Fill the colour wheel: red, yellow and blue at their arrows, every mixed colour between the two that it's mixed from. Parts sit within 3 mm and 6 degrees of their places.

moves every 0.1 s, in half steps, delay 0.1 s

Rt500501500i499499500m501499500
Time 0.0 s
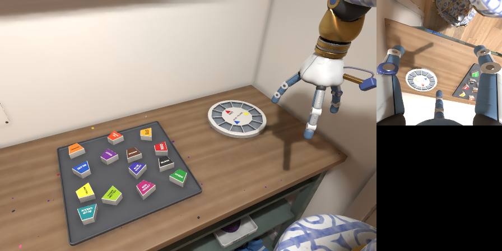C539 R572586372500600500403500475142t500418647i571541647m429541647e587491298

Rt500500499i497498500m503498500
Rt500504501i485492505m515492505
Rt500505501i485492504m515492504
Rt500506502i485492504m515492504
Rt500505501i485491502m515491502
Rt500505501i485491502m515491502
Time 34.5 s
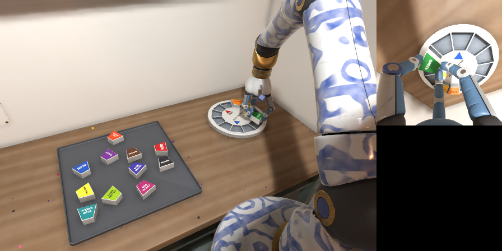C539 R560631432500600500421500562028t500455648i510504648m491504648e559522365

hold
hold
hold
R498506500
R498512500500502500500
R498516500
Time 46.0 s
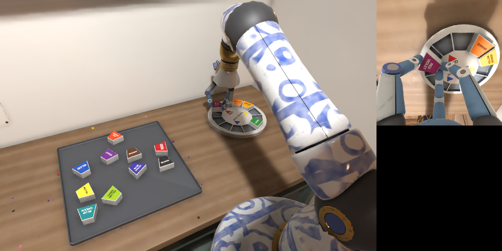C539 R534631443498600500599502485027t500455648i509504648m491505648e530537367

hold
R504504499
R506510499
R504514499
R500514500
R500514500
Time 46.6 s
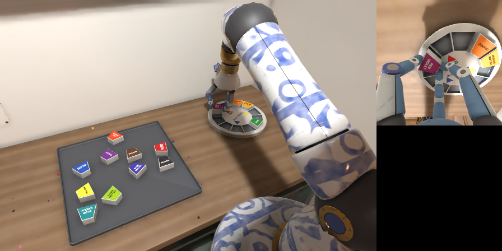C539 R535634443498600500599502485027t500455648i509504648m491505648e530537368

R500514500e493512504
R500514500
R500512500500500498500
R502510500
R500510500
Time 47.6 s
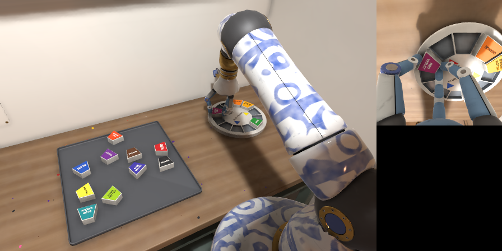C539 R535638443499600500599501485031t500450648i510504648m491505648e528541369

R500500500t500492500i504503501m496503501
Rt500500499i504503501
Rt500503499i504503501m498501501
Rt500504500m499501501
Ri500501501m501499501
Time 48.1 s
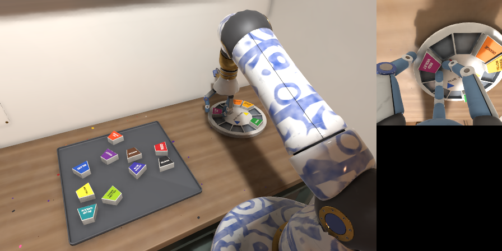C539 R535638443499600500599501485043t500443647i515508648m488507648e528541369

Ri496498500m502498500
Rm503498500
Ri497497500m503498500
hold
R500500500i502500500m497502500
R500488500i503501500
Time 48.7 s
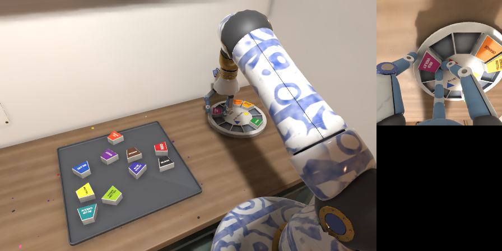C539 R535638443499600500599501485037t500444647i511505649m491505649e529541369

R500476500i504502500
R494468493500498500500t500501500i502502500
R483468485500496500500t500502499i500501499m499501499
R460476474500492500500t500503499m499501499
R439486460500490500500i499500499
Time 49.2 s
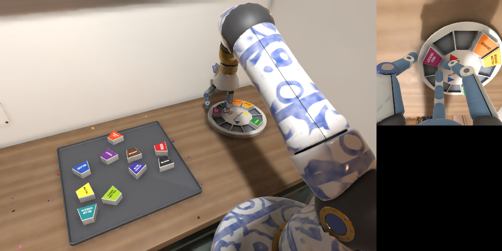C539 R533632441499600500599501487040t500445647i514507648m487507648e526535365

R420492447500486500500m500500499
R408498439498484500500t500501500m500500499
R403500436498482500500i500501499
R403500436500482500500
R403500434500482500500
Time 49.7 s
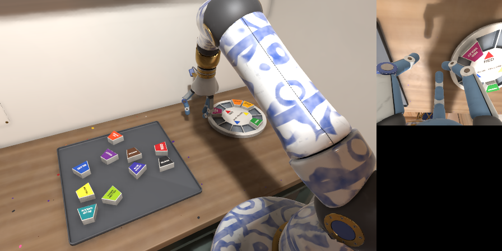C539 R512630427499600500600501500039t500447647i513507647m487507647e518529355

R403500434500484500500
R403500436498484498500
R403498436498482498500
R403498436500482500500
R403500436500482500500
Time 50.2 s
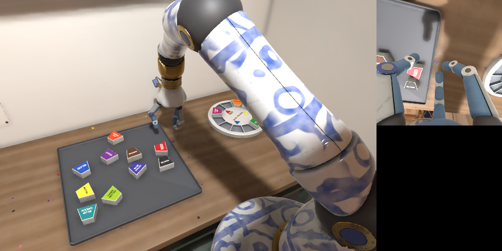C539 R486630409500600500599500516039t500447647i513508646m487508646e507526342

R403500436500482500500
R403500436500484500500e465514458
R403498434500484500500e463518459
R401500435500482500500
R403500436500482502500
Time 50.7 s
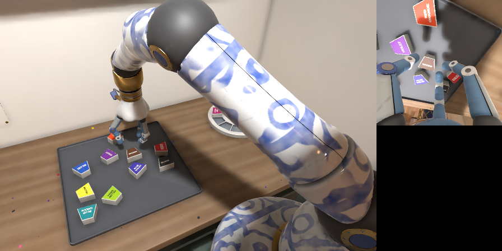C539 R460630391500600500595500532039t500447647i513508646m487508646e498529330

R406500438498484502500
R413500442498484500500
R424502450500486500500
R443502463500490502500
R460504474500492502500
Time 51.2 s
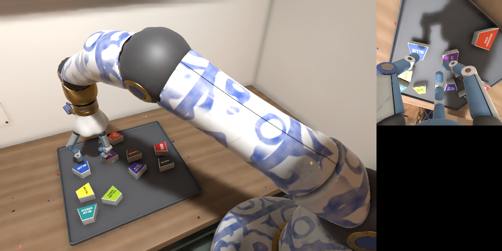C539 R436631375501600500589500546039t500447647i513508646m487508646e490536323

R476508484
R488508492500498500500
R495506497
R500506500
hold
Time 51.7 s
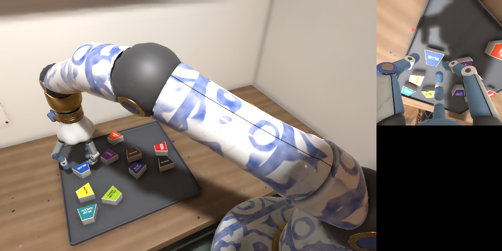C539 R429632371500600500587500549039t500447647i513508646m487508646e488540322

hold
hold
R500510502
R503520504
R502524502
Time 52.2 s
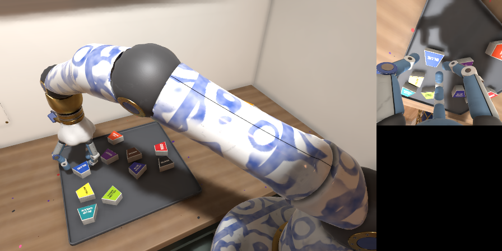C539 R430634371500600500587500549039t500447647i513508646m487508646e488541323

R502524500
R500520500
R500514500
hold
hold
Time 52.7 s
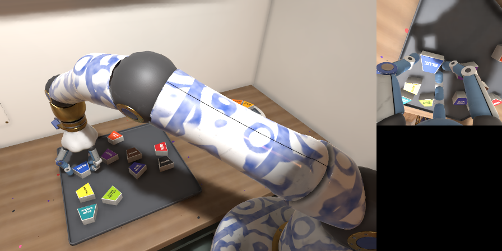C539 R430639372500600500587500549039t500447647i513508646m487508646e487543323

hold
Rt500511500i497498500m504498500
hold
Rt500511500i497498500
Rt500510500i497497500m504498500
Rt500511499m503497500
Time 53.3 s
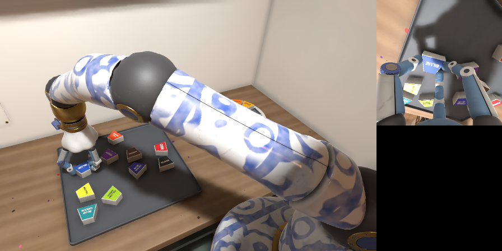C539 R430640371500600500587500549031t500456647i511508647m490507647e487543323

Ri498495500m503496500
Ri499494500m502494500
Ri499492500m503493499
Ri498491498m505491496
hold
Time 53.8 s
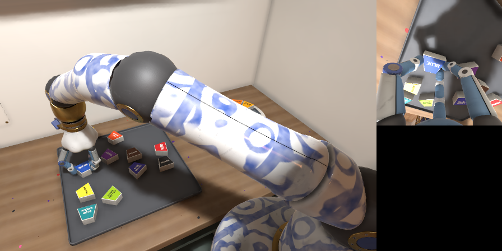C539 R430639371500600500587500549029t500458647i511508649m491506649e487543323

hold
R500488500
R500472500
R502460502
R505458503500498500500
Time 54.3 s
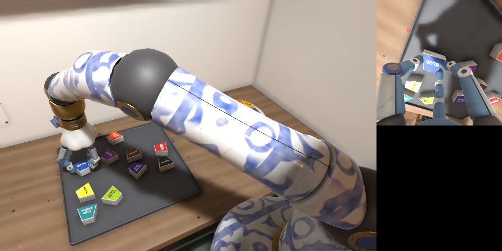C539 R430636371500600500587500549027t500457648i511506649m492504648e488541323

R516466507500492500500
R531478514500484500500
R552488524500470500500
R572494532500458498500
R590498541500448498500
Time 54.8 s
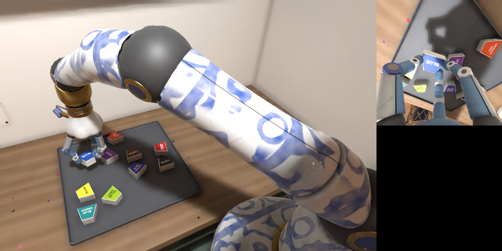C539 R438629375500600500577500563027t500457648i511506649m492504648e494531325

R604500548498440500500
R610500551498436500500
R612500550500434498500e552462534
R610500549500434498500
R610500549500436498500
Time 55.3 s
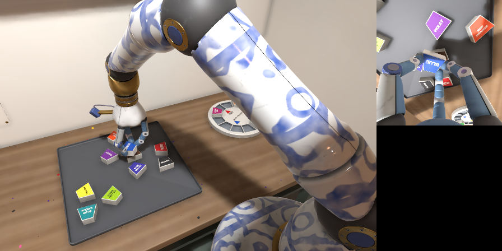C539 R467629389500600500530500595027t500457648i511506649m492504648e508520335

R610498551500436498500
R610498549500436498500
R610500549500434500500
R610500549500434500500
R610498551500436498500
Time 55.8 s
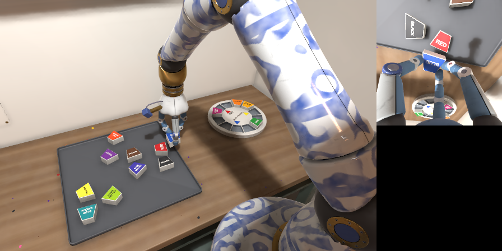C539 R496629402499600500471499596027t500457648i511506649m492504648e526514346

R608500549500436498500
R608500549498436498500
R608500549498436498500
R601500547500440500500
R590500539500446500500
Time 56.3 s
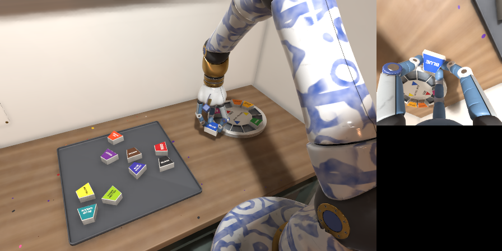C539 R523629415500600500426500567027t500457648i511506649m492504648e540514354

R572500532500456500500
R554502524500468500500
R538504517502478500500
R524506509502486498500
R511508506500492498500
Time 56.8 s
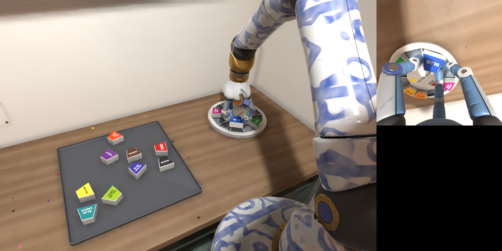C539 R541630423499600500406499535027t500457648i511506649m492504648e552516359

R505508503
R502506502
R500504500
hold
hold
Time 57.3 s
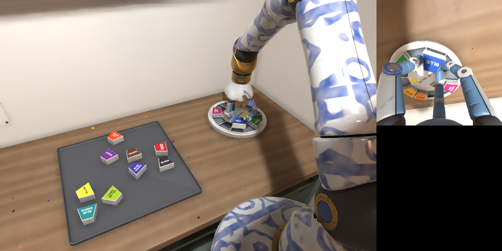C539 R542632424500600500405500532027t500457648i511506649m492504648e552518361

hold
R498498502496500503500
R496500503495498505500
R498508502
R500514500
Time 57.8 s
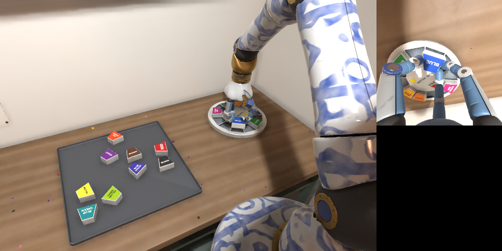C539 R542632424498600498405499531027t500457648i511506649m492504648e553519362

R500514500
R500514500
R500512500
R500512500
R500512500
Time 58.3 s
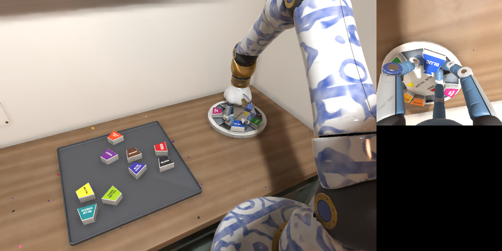C539 R542636424498600497405499531027t500457648i511506649m492504648e553521364

R500510500
R500506500
hold
hold
Rt500488500i503503500m496502500
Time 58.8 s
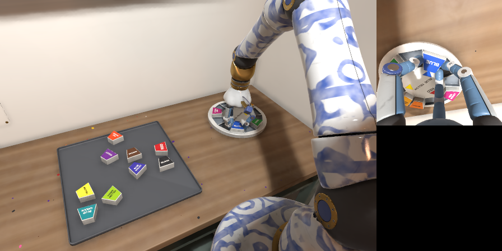C539 R542638424498600498405499531027t500457648i511506649m492504648e553522364

Rt500486500
Rt500486500i503504500
Rt500492499i503503500m496503500
Rt500501499i502501499
Rt500505499i500499498
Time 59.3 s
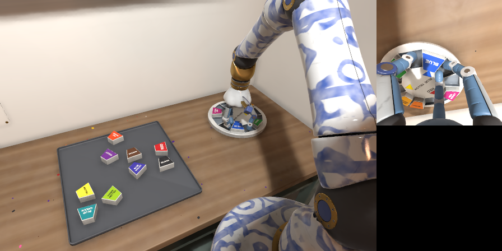C539 R542638424498600498405499531044t500442647i515509649m488507647e553522364

Ri499498498
Rt500503500
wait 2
R498488500m500500499
R496476499
R490472492
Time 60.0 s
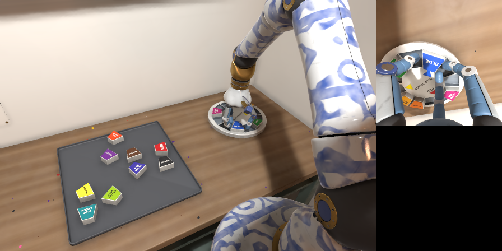C539 R542637424498600498405499531040t500447647i514508647m486508647e553521364

R480474484
R461480469500502500500
R442488455
R422494440500502500500
R410498431500504498500
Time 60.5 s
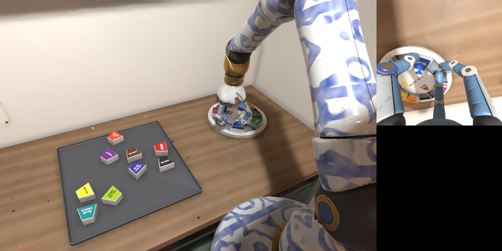C539 R533631418498600498405499532040t500447647i514508647m487508646e549515358

R405500426
R405500424500502500500
R405500424500504500500e449486459
R405500426e449490459
R405500426500502500500e451492461
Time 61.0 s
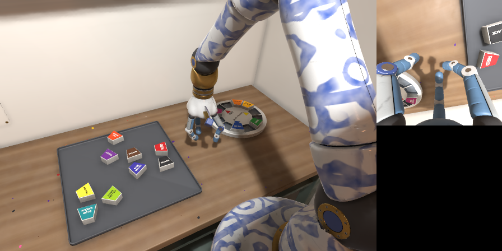C539 R508631398499600499406500535040t500447647i514508647m487508646e536510348

R405498426500502500500
R405500426500504500500
R405500426
R405500426500502502500
R405500426500502502500
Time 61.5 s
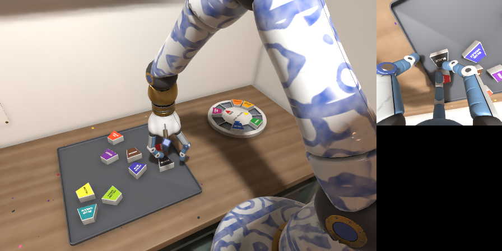C539 R483631377500600499407500537040t500447647i514508647m487508646e523509337

R405498426500502500500
R407498427500504500500
R415500434
R427502442502502500500
R444504456
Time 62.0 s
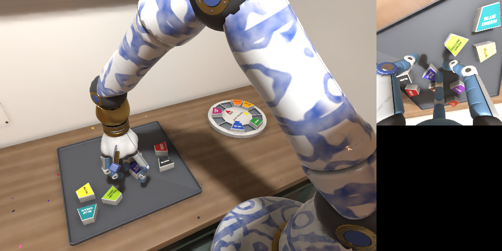C539 R456631356500600500408500540040t500447647i514508647m487508646e509514326

R461504469
R478506482
R488508490
R495508497
R500506500
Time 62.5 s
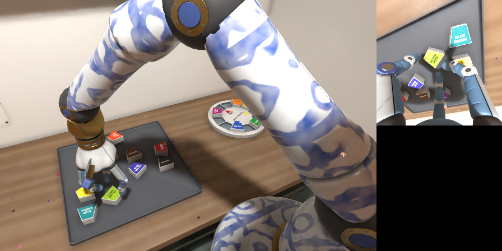C539 R448632349501600500409500541040t500447647i514508647m487508646e505517324

hold
hold
hold
R498500498
R497502496500502500500
R497508496
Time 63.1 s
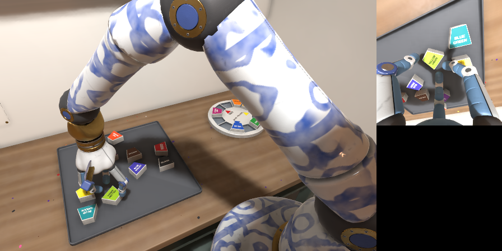C539 R448633349500600500409500540040t500447647i514508647m487508646e505517324

R500514500
R500518502
R500522500
R500520500
R500512500
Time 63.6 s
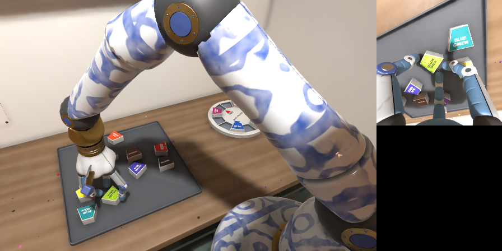C539 R448638349500600500409500541040t500447647i514508647m487508646e502520325

R502506500
hold
R500500500
hold
Rt500511500i496498500m504498500
hold
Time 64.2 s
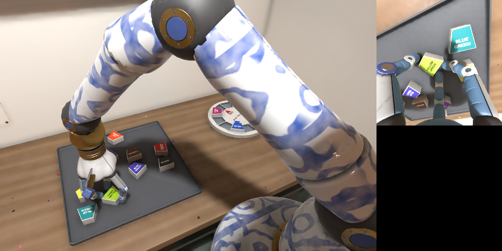C539 R448639349500600500409500541040t500448647i514508647m487508646e502520325

Rt500511500
Rt500510500i496498500m504498500
Rt500511499m503497500
Ri497496500m502496500
Ri498494500m501494500
Ri498492499m501492499
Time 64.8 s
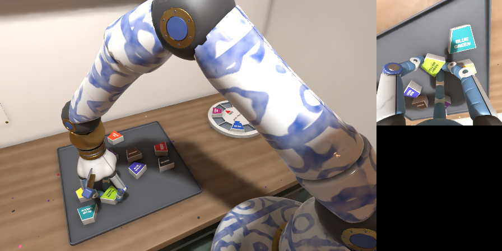C539 R448639349500600500409500541029t500458648i510508648m490508648e502520325

Ri497490497m502491498
Ri495490496m504490497
hold
hold
R500486500
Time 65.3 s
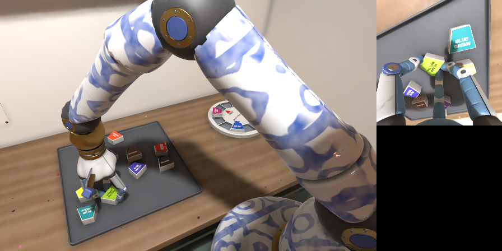C539 R448639349500600500409500541028t500456648i509505649m490505649e502520325

R502472500
R502462500
R505458503500502500500
R515466511500510500500
R528478519500518500500
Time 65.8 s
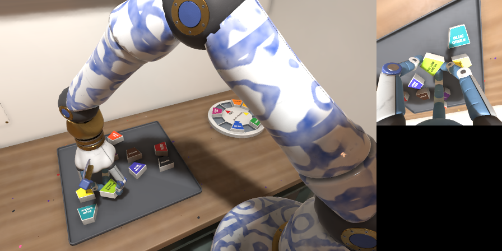C539 R449630350500600500410500544028t500456648i509505648m490505649e506515323

R545488532500530500500
R565494546500542500500
R584496560500554500500
R595500566498562500500
R600500567500566500500
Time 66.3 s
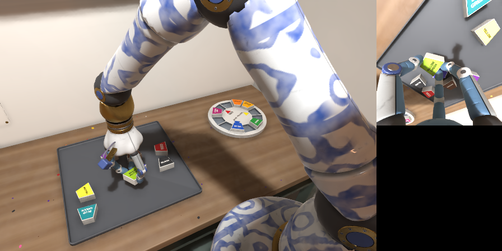C539 R468629363500600500436500577028t500456648i509505648m490505649e515510327

R600498569500566500500
R600498569500566498500e526492517
R600500571500566498500e522496520
R600500569500566498500e521498524
R602500571500566500500e522502528
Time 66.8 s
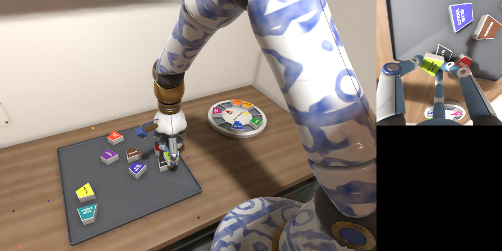C539 R492629381500600499487501599028t500456648i509505648m490505649e521508331

R602500571500566500500e523506532
R600498569500564498500
R598498570500564498500
R598500570502566500500
R600500569502566500500
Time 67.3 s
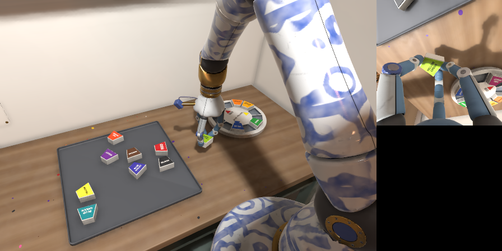C539 R519629400500600499547501588028t500456648i509505648m490505649e527509340

R602498569502564500500
R600498571500564498500
R600500571500566498500
R600500569502566500500
R600498567502564500500
